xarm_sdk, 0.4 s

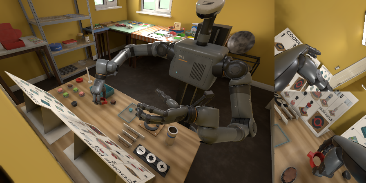R 561 -356 74, -2 1 -100, 92 38 -1, 47, tips 17 13 124, 26 77 125, 6 77 125, -13 42 57. L 592 35 333, 7 -98 17, -100 -7 -1, 96, tips 17 13 122, 29 -106 123, 6 -107 125, -18 -107 121. Base. Camera 893 229 647, -60 -51 -62, -66 75 2
right.set_servo_cartesian([560.9, -355.7, 73.9, -179.5, -1.1, 112.6])
right.set_gripper_position(413)
right.move_thumb(16.5, 13.5, 123.6)
right.move_index(26.3, 76.8, 124.9)
right.move_middle(5.6, 76.5, 124.7)
right.move_ring(-13.4, 41.6, 57.1)
left.set_servo_cartesian([592.0, 34.7, 333.1, -1.8, -80.5, 95.8])
left.set_gripper_position(850)
left.move_thumb(16.8, 12.6, 122.0)
left.move_index(29.1, -106.0, 123.5)
left.move_middle(5.6, -106.9, 124.6)
left.move_ring(-18.0, -107.0, 121.0)
base.move(0.0, 0.0, 0.0)

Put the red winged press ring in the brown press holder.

right.set_servo_cartesian([552.4, -331.4, 92.2, -181.9, 0.4, 111.2])
right.set_gripper_position(282)
right.move_thumb(17.7, 32.6, 120.6)
right.move_index(25.4, 66.8, 123.5)
right.move_middle(5.6, 66.6, 122.6)
right.move_ring(-13.3, 41.6, 57.0)
left.set_servo_cartesian([591.8, 35.0, 333.2, -2.0, -80.5, 96.0])
